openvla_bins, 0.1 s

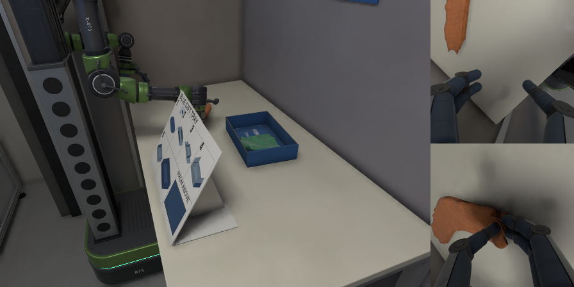R -66 -126 1326, 2 54 84, 3 84 -54, 1, tips 0 -11 145, 12 7 146, -12 7 147. L -384 -283 1439, 38 69 61, -58 69 -43, 66, tips 0 42 146, 12 -41 146, -12 -41 147. Base. Camera 625, -4 -85 -53

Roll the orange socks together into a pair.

128 129 128 126 128 128 82 128 125 128 128 131 128 128 131 128 128 128 128 128 128 128 135 128 128 128 128 128 128 128 128 128 128 128 128
